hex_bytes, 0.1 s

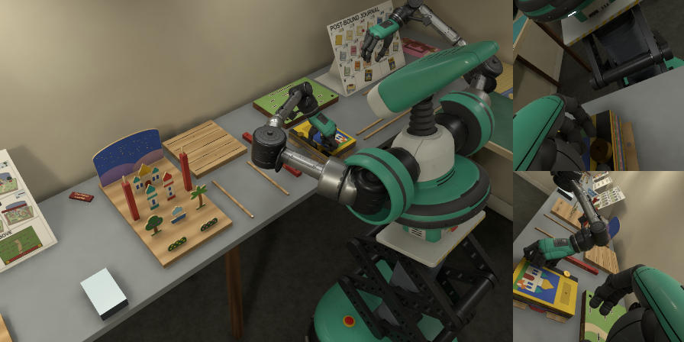R 412 732 1370, -22 97 -12, -86 -25 -44, 36, tips 15 22 125, 23 73 125, 6 72 125, -10 40 66, -21 39 59. L 224 960 1138, -1 100 0, -86 -1 51, 20, tips 17 -23 106, 17 -71 108, 7 -44 74, -10 -40 66, -21 -39 59. Base. Camera 992, 0 68 73, 100 0 0

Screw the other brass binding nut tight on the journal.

8008008008008008009F68008008008008008008008008008008008008008008007FB8088057EE7F3578CB6800800800800800800800800800800800800800800800800800800
